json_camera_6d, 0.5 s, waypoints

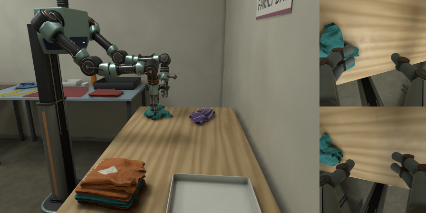R -19 -7 1393, 9 80 59, -16 60 -79, 69, tips 0 -44 145, 12 43 146, -12 42 146. L 27 -80 1641, -4 100 -7, -18 -8 -98, 69, tips 0 44 145, 12 -42 146, -12 -42 146. Base. Camera 565, -3 -96 -28
{"right": {"position": [-0.019, -0.007, 1.393], "rotation": [0.984, 0.024, -0.179, -0.158, 0.596, -0.787], "gripper": 0.069, "thumb": [0.000, -0.044, 0.145], "index": [0.012, 0.043, 0.146], "middle": [-0.012, 0.042, 0.146]}, "left": {"position": [0.027, -0.080, 1.641], "rotation": [0.983, 0.024, -0.180, -0.178, -0.080, -0.981], "gripper": 0.069, "thumb": [0.000, 0.044, 0.145], "index": [0.012, -0.042, 0.146], "middle": [-0.012, -0.042, 0.146]}, "base": [0.000, 0.000, 0.000]}

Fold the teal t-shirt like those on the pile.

{"right": {"position": [-0.019, -0.007, 1.393], "rotation": [0.984, 0.024, -0.179, -0.158, 0.598, -0.786], "gripper": 0.070, "thumb": [0.000, -0.045, 0.145], "index": [0.012, 0.043, 0.146], "middle": [-0.012, 0.043, 0.146]}, "left": {"position": [0.027, -0.080, 1.641], "rotation": [0.983, 0.020, -0.181, -0.178, -0.086, -0.980], "gripper": 0.070, "thumb": [0.000, 0.044, 0.145], "index": [0.012, -0.043, 0.146], "middle": [-0.012, -0.042, 0.146]}, "base": [-0.003, 0.110, 0.005]}
